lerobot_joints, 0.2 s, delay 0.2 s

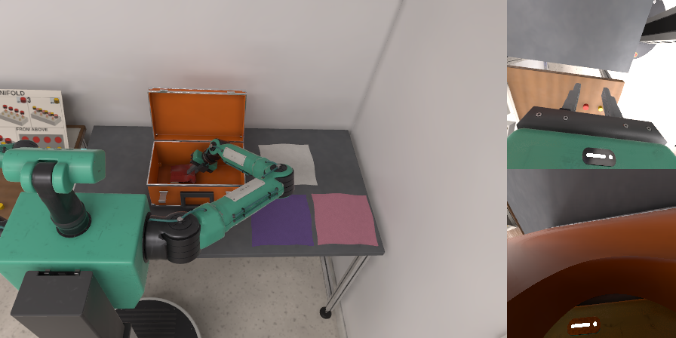R joints 76 51 -101 88 -59 48 -162, 609 -215 32, 1 62 -78, 0 -78 -62, 5. L joints 106 66 -110 141 90 -82 -17, 366 262 190, -1 0 -100, -100 1 1, 42. Torso joints 710. Base. Camera -436 -363 1329, 64 -8 -77, -3 -100 8
{"right_j1.pos": 75.9, "right_j2.pos": 50.8, "right_j3.pos": -101.2, "right_j4.pos": 88.1, "right_j5.pos": -59.5, "right_j6.pos": 47.6, "right_j7.pos": -161.8, "right_grip.pos": 4, "left_j1.pos": 105.8, "left_j2.pos": 66.4, "left_j3.pos": -109.6, "left_j4.pos": 141.3, "left_j5.pos": 90.4, "left_j6.pos": -81.9, "left_j7.pos": -16.9, "left_grip.pos": 38, "t1.pos": 709.5, "forward.pos": 0.0, "left.pos": 0.0, "turn_left.pos": 0.0}

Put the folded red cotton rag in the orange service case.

{"right_j1.pos": 75.3, "right_j2.pos": 51.0, "right_j3.pos": -100.8, "right_j4.pos": 87.8, "right_j5.pos": -58.8, "right_j6.pos": 47.6, "right_j7.pos": -162.8, "right_grip.pos": 5, "left_j1.pos": 105.8, "left_j2.pos": 66.4, "left_j3.pos": -109.6, "left_j4.pos": 141.3, "left_j5.pos": 90.4, "left_j6.pos": -82.0, "left_j7.pos": -16.9, "left_grip.pos": 38, "t1.pos": 709.5, "forward.pos": 0.0, "left.pos": 0.0, "turn_left.pos": 0.0}
